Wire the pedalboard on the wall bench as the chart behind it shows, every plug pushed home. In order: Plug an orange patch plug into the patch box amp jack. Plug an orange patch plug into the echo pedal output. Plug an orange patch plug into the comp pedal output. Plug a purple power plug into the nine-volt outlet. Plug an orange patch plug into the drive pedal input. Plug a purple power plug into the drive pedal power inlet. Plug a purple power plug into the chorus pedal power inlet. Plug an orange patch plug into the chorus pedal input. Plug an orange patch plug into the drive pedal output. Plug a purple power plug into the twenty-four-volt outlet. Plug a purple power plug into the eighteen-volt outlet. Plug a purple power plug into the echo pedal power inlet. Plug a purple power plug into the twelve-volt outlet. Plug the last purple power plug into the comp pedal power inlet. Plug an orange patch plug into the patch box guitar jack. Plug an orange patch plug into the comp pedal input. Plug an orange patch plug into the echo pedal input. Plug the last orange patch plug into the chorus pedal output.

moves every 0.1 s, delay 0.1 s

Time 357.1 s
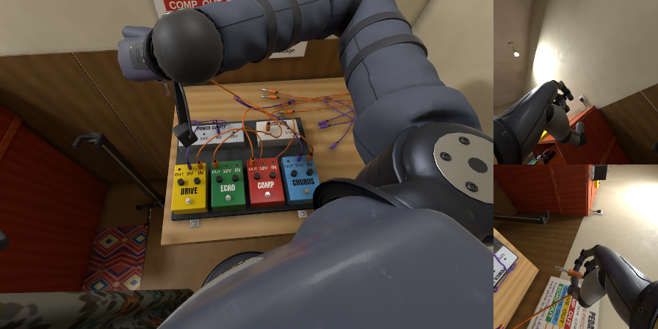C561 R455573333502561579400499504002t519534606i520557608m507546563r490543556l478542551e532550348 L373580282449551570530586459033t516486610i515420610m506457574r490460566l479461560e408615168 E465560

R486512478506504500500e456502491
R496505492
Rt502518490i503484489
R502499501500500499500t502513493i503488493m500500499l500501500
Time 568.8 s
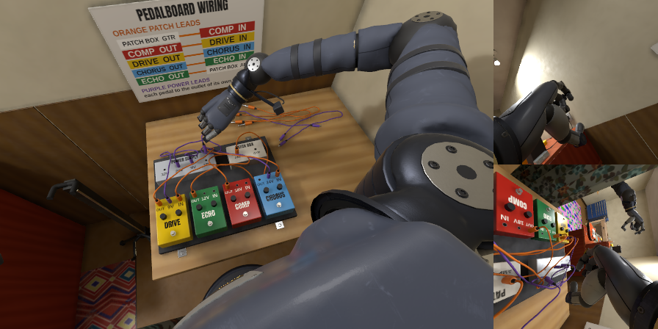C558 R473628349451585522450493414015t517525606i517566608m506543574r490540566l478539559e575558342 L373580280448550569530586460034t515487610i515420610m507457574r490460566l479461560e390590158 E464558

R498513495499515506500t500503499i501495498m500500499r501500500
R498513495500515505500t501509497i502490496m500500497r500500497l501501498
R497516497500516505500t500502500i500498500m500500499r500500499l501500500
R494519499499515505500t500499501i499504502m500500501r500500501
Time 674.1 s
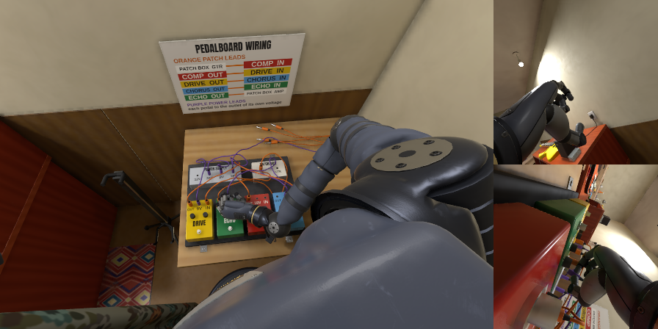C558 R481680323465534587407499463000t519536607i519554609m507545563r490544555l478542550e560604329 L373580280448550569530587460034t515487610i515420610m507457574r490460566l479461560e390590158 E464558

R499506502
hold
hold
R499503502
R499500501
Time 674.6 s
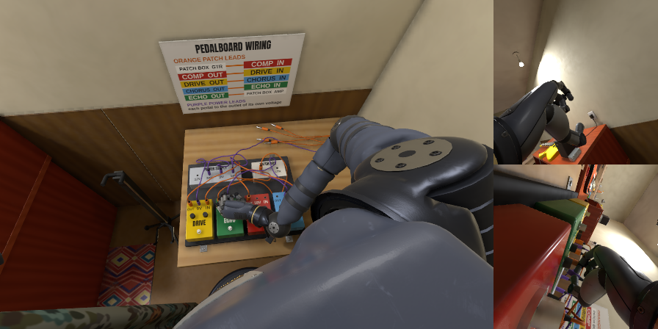C558 R481680323465535587407498463000t519536607i519554609m507545563r490544555l478542550e560604329 L373580280448550569530587460034t515487610i515420610m507457574r490460566l479461560e390590158 E464558

R501500500502501500500
R502500498504501502500
R502502498503500502500
R501503499t501520488i504482487
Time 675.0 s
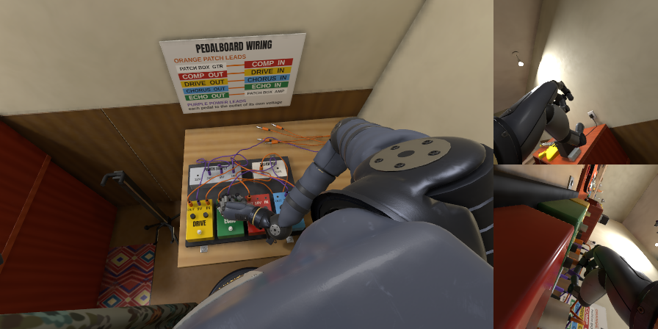C558 R483680322465532588407498463000t519536607i519554609m507545563r490544555l478542550e561605328 L373580280448550569530586460034t515487610i515420610m507457574r490460566l479461560e390590158 E464558

R501503500t500515491i503486490m500500499
R500503500t500512494i502489493
Rt500510494i502490493
R500502500t501511494i502489493
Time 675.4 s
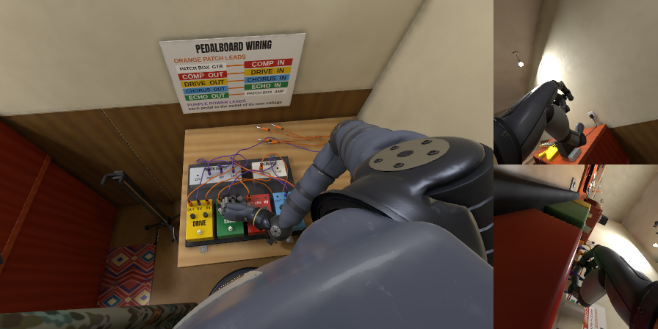C558 R483681322464531588407497463000t518536607i520555609m507545562r490544555l478542550e561606327 L373580280448550569530587460034t515487610i515420610m507457574r490460566l479461560e390590158 E464558

Rt501513492i501486490m500500501
R501503501t502515491i501484488
Rt503517490i504483488
Rt502515491i503485489
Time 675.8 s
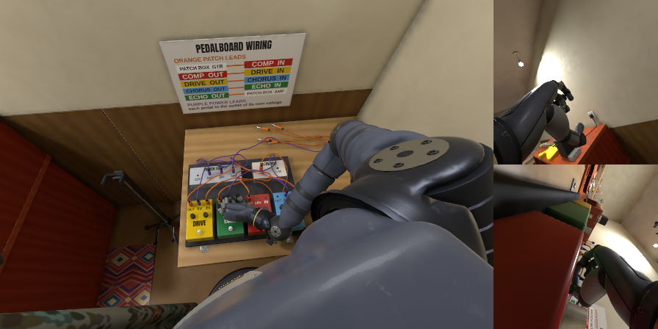C558 R483682322464531588407497463000t518536606i519555609m507545563r490544555l478542550e561606327 L373580280448550569530587460034t515487610i515420610m507457574r490460566l479461560e390590158 E464558

Rt503517490i504483488
Rt503520487i505480485
Rt503521486i505480484
R500501500
R501502499
hold
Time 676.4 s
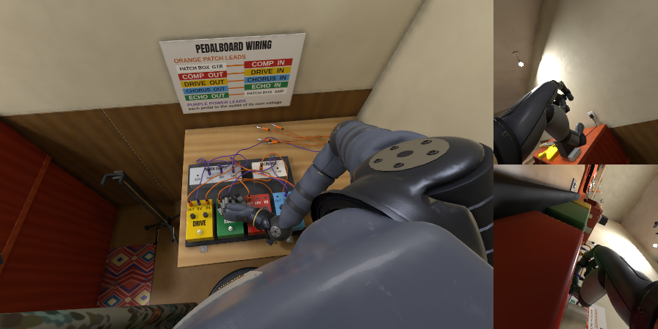C558 R483681322464531588407497463000t518536607i519555609m507545563r490544555l478542550e561606327 L373580280448550569530587460034t515487610i515420610m507457574r490460566l479461560e390590158 E464558

R501503499
R501504499
hold
hold
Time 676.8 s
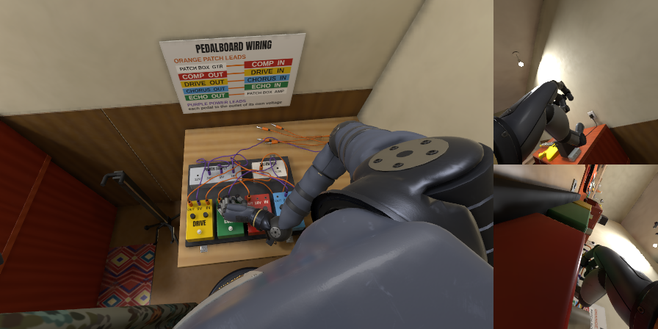C558 R483682322464531588407497463000t518536607i519555609m507545563r490544555l478542550e561607327 L373580280448550569530587460034t515487610i515420610m507457574r490460566l479461560e390590158 E464558

R501502498501500500500
R501502498503500501500
R501503498
hold
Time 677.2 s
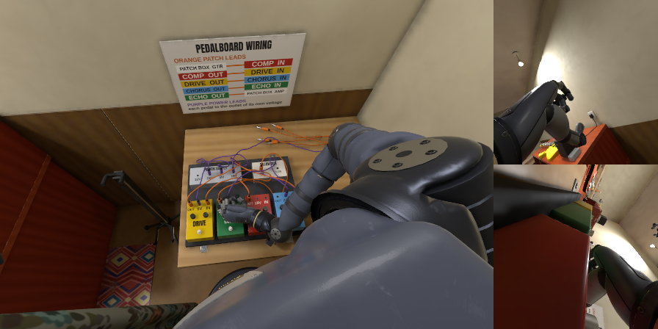C558 R483682322464528589407497463000t517536607i519555609m507545563r490544555l478542550e560608326 L373580280448550569530586460034t515487610i515420610m507457574r490460566l479461560e390590158 E464558

R502505499
R503506499
R503506499
R503507500
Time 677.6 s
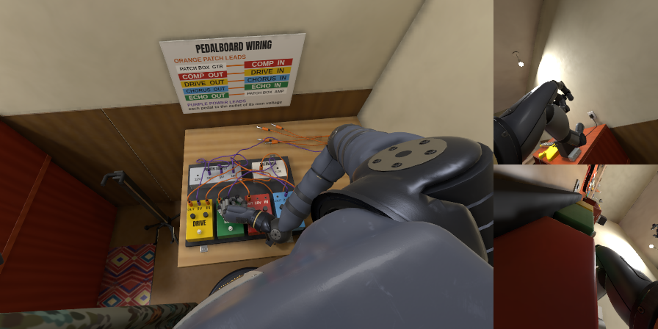C558 R483683322464527589407497463000t517536606i519555609m507545563r490544555l478542550e560608326 L373580280448550569530587460034t515487610i515420610m507457574r490460566l479461560e390590158 E464558

R504508500
hold
R503506500t505520487
hold
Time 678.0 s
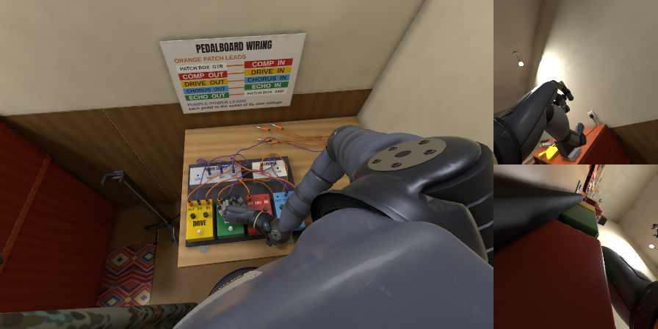C558 R483684322463527589407497463000t517537606i518555609m507545563r490544555l478542550e560609325 L373580280448550569530586460034t515487610i515420610m507457574r490460566l479461560e391590158 E464558

hold
R504498500t503511494i503489493
R504493500t499500500i500499500e502495505
R503493500t499498500i500501500
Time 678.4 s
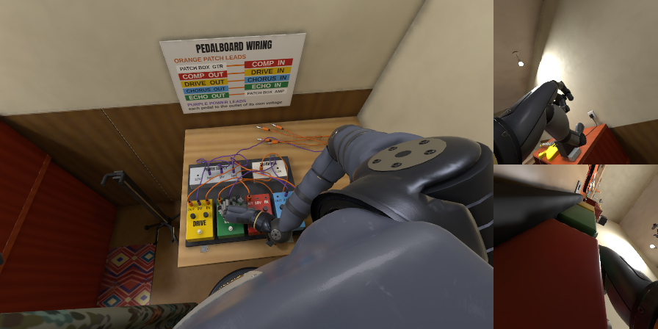C558 R483683322464528589407497463000t519537607i518556609m507545563r490544555l478542550e560608325 L373580280448550569530586460034t515487610i515420610m507457574r490460566l479461560e391590158 E464558

Rt498497500i500502500
Rt499496500i500503499
R501499498t500493500i499509498m500499503r500499502l500499501
R503498492t499486500i498518498m500499506r500497504l501498505
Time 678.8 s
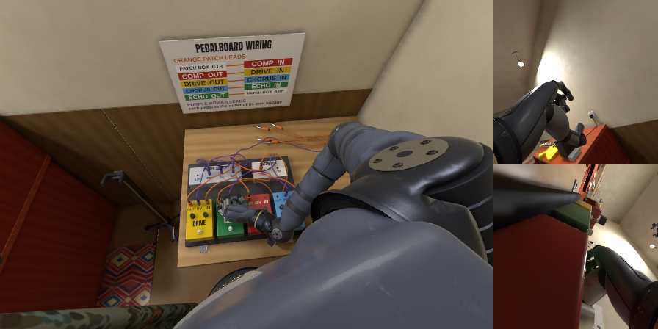C558 R483681322464528589407497463004t517533607i518559609m507545563r490544555l478542550e560607327 L373580280448550569530587460034t515487610i515420610m507457574r490460566l479461560e390590158 E464558

R506495486t498480505i497522501r500498504l500498504
R507488483496500498500t499486502i498515502m499500506r500498507l501498506
R506481483491500496500t499492501i499506502m499500505
R504476488488500495500m500499505l501499504
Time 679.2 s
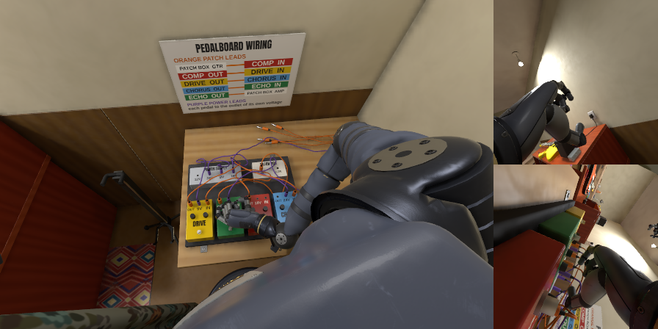C558 R486678315465532588407498463033t516514610i515581610m506544570r490540562l478539556e563606326 L373580280448550569530586460034t515487610i515420610m507457574r490460566l479461560e390590158 E464558

R502474493486500495500r500500502e514475513
R501475497484500494500r500500502e513473513
R501477499484500494500e513472513
R500478499485500494500
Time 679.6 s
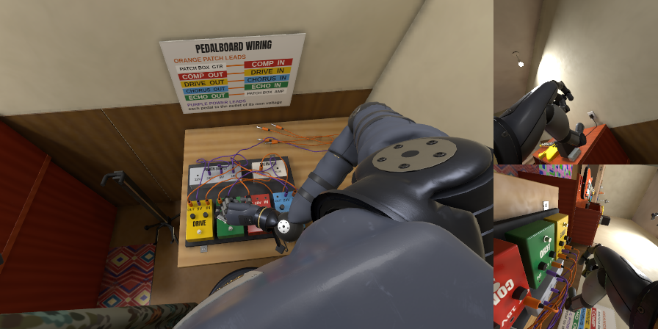C558 R487668312469554578407498464034t515513609i515580610m507543574r490540565l479539559e569596331 L373580280448550569530586460034t515487610i515420610m507457574r490460566l479461560e390590158 E464558

R500479499485500494500
R500479500484500494500
R500480500484500494500
R500480500485500494500
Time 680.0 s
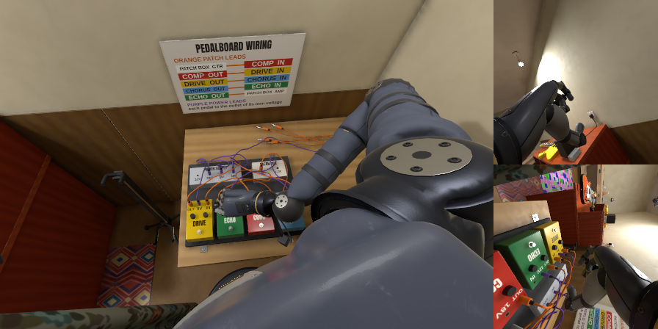C558 R487659311475573563407498464034t515513609i515580610m507543574r490540566l479539559e574585336 L373580280448550569530587460034t515487610i515420610m507457574r490460566l479461560e390590158 E464558

R500480500485501494500
R500484500487501495500
R500489500491500496500
R500494500495500498500
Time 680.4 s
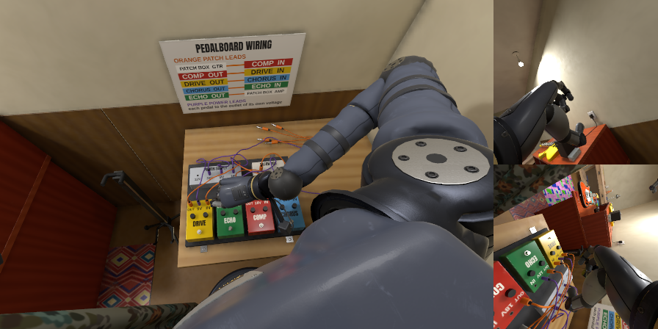C558 R488652311482586547406499465034t515513609i515580610m507543574r490540566l479539559e577574338 L373580280448550569530587460034t515487610i515420610m507457574r490460566l479461560e390590158 E464558

hold
hold
hold
B500500495
B500500481
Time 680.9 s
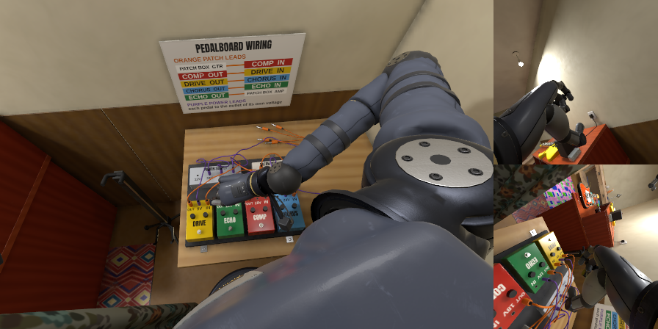C558 R488651310483588545406499465034t515513609i515580610m507543574r490540566l479539559e578572338 L373580280448550569530586460034t515487610i515420610m507457574r490460566l479461560e390590158 E464558

R501500500 B500500463
L501500502 B500500451
B500500449
B500500457
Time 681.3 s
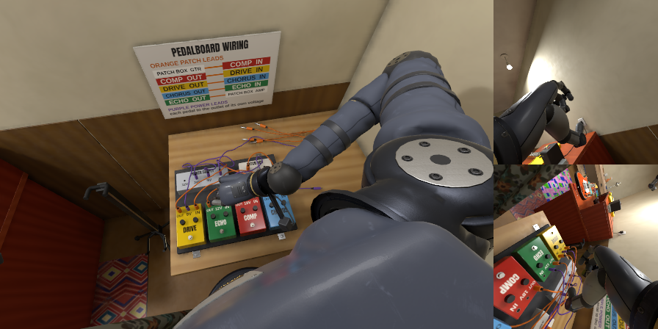C558 R488651311483588545406499465034t515513609i515580610m507543574r490540566l479539559e576572340 L373580280448550569530586460034t515487610i515420610m507457574r490460566l479461560e392590156 E464558

B500500473
hold
L498500497
hold
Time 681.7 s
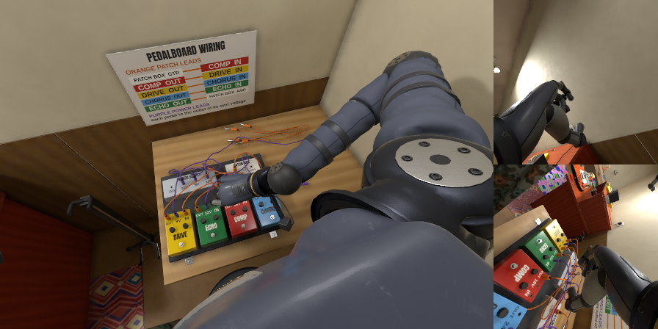C558 R488651310482588545406499465034t515513609i515580610m507543574r490540566l479539559e578572338 L373580280448550569530586460034t515487610i515420610m507457574r490460566l479461560e390590158 E464558

hold
hold
hold
R501501501
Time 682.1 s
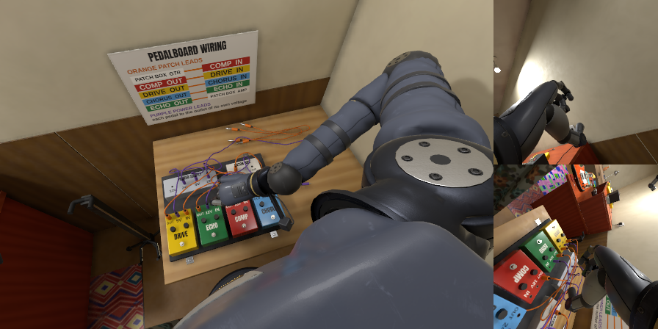C558 R488651310483588545406499465034t515513609i515580610m507543574r490540566l479539559e578572338 L373580280448550569530587460034t515487610i515420610m507457574r490460566l479461560e390590158 E464558

R503502505502500498500
R506505511504501494500
R510508518506501491500
R515511524507501489500e500496501
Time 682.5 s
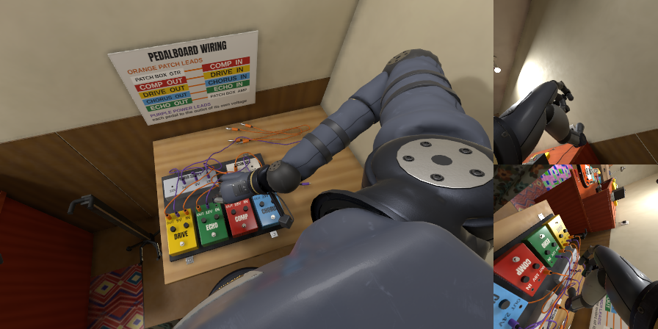C558 R491653316490586550406508466034t515513609i515580610m507543574r490540566l479539559e577571339 L373580280448550569530587460034t515487610i515420610m507457574r490460566l479461560e390590158 E464558

R520512529508501486500e501496500
R525512533509501482500e499495501
R530511536510500479500e500492502
R535509537509499476500e499491502
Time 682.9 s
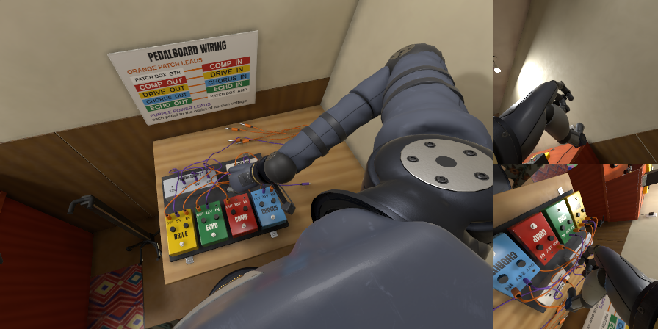C558 R502658330511578561412536470034t515513609i515580610m507543574r490540566l479539559e578568339 L373580280448550569530587460034t515487610i515420610m507457574r490460566l479461560e390590158 E464558

R539506536506499473500e498490503
R543503534503499471500e499489503
R545499531500498470500e499490502
R546495527496496469500
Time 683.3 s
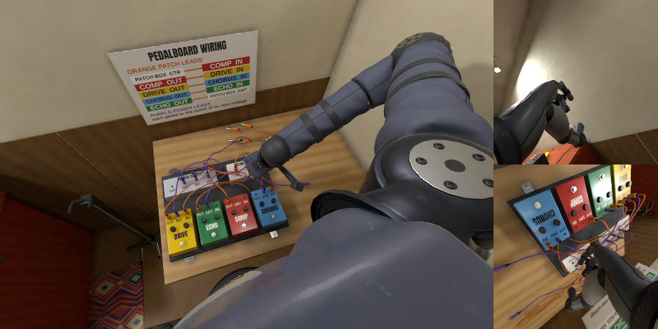C558 R519659344536565567431567471034t515513609i515580610m507543574r490540566l479539559e578565340 L373580280448550569530586460034t515487610i515420610m507457574r490460566l479461560e390590158 E464558

R545490521492496469500
R543486515487496471500
R539483510482496474500
R534480505478496478500
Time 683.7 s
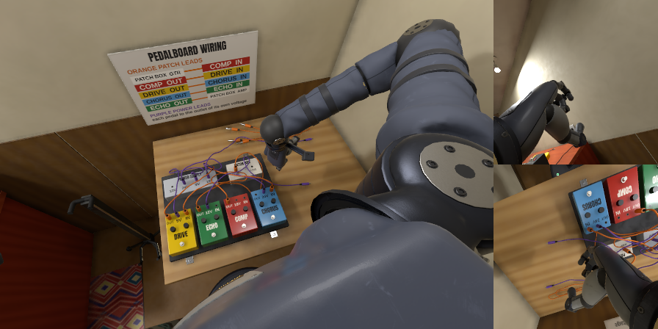C558 R541653353560554560472584453034t515513609i515580610m507543574r490540566l479539559e578559341 L373580280448550569530587460034t515487610i515420610m507457574r490460566l479461560e390590158 E464558

R528478500475496482500
R522477496472496486500e498488502
R515476494471497491500e499488502
R510476493471497496500e499490500 Le500500501
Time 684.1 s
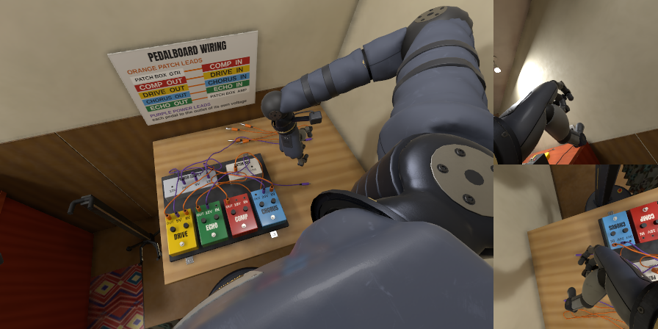C558 R551645352568559544491566425034t515513609i515580610m507543574r490540566l479539559e578555340 L373580280448550569530587460034t515487610i515420610m507457574r490460566l479461560e390590158 E464558

R505477492472497500500e499491500
R502477492474498503500e499492500
R499479492476498505500e499492500
R497481493479498506500e499493500
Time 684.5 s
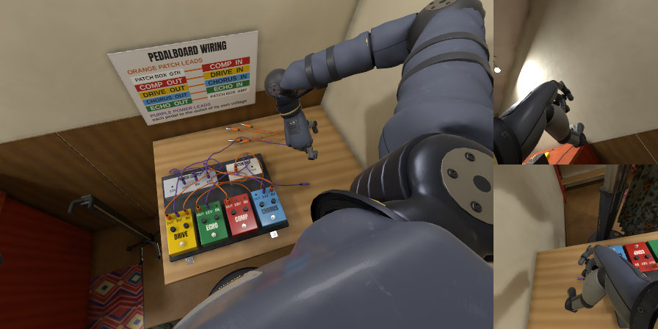C558 R552636347565573520495530405034t515513609i515580610m507543574r490540566l479539559e579551340 L373580280448550569530587460034t515487610i515420610m507457574r490460566l479461560e390590158 E464558

R496484495482499507500e499494500
R495486496486500507500
R496489497489500506500
R498493498493499504500
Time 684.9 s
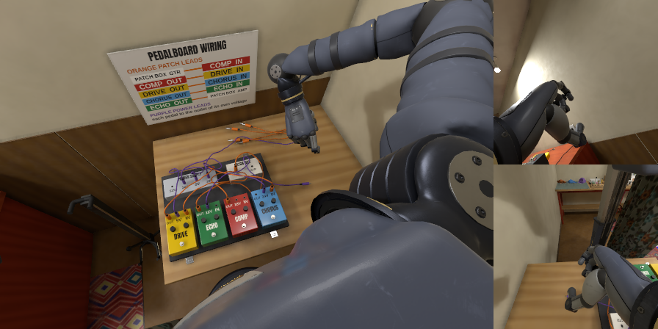C558 R550628344556583500495503400034t515513609i515580610m507543574r490540566l479539559e580548340 L373580280448550569530586460034t515487610i515420610m507457574r490460566l479461560e390590158 E464558

hold
R500499499499500500500
hold
hold
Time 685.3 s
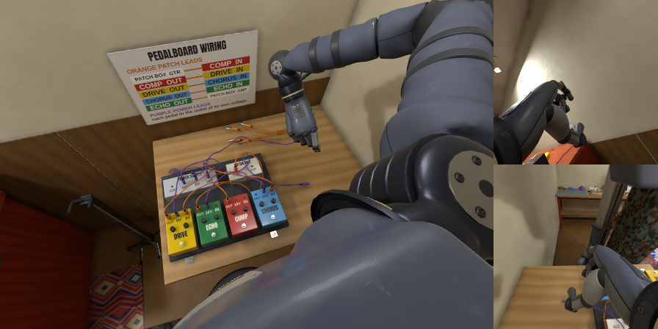C558 R550627343554584497495500400034t515513609i515580610m507543574r490540566l479539559e580548340 L373580280448550569530587460034t515487610i515420610m507457574r490460566l479461560e390590158 E464558

hold
R500503500 L500503500
R500510500e498507501 L500509500e501509500
R500517500e499515500 L500516500e500516500
R500522500e500521500 L500522500e501521500
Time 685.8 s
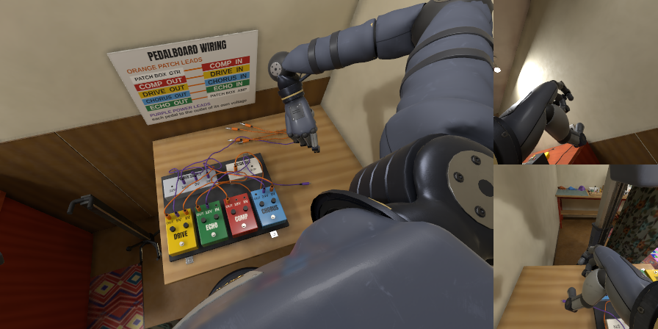C558 R550628344554584497495500400034t515513609i515580610m507543574r490540566l479539559e579548340 L373581280448550569530587460034t515487610i515420610m507457574r490460566l479461560e390590158 E464558

R500523501e499521501 L500524500e502522499
R500521500e499520501 L500522500e501521499
R500521499e499520500 L500521500e500520500
R500521500e500520500 L500520499e500520500
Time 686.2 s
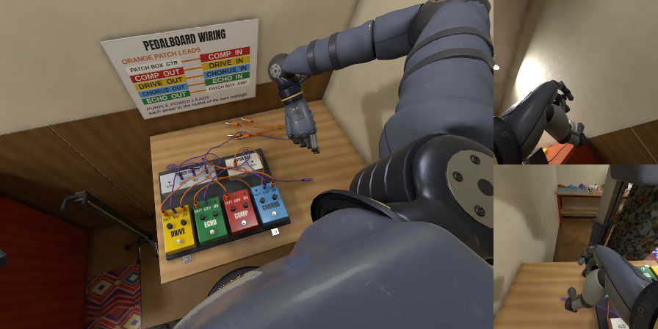C558 R550629343555584497495500400034t515513609i515580610m507543574r490540566l479539559e578549340 L373582280448550569530586460034t515487610i515420610m507457574r490460566l479461560e391592157 E464558

R500519500e501520500 L500519499e500520500
R500519500e501520500 L500519500e500520500
R500520500e500520500 L500519500e500519500
R500519500e500519500 L500519500e500519500
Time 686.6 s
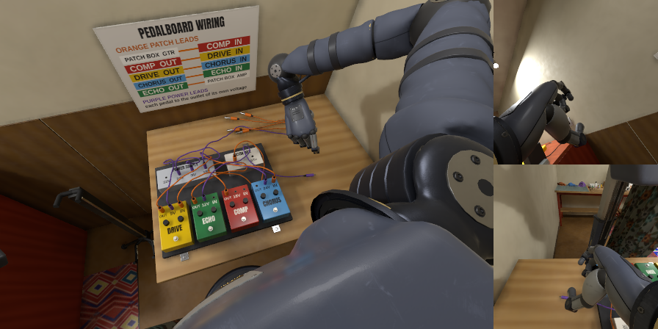C558 R550630344555584497495500400034t515513609i515580610m507543574r490540566l479539559e578550340 L373582280448550569530587460034t515487610i515420610m507457574r490460566l479461560e391592157 E464558

R500518500e500519500 L500519500e499519500
R500515500e502519499 L500515500e497517501
R500508500e503513499 L500508500e497511501
hold
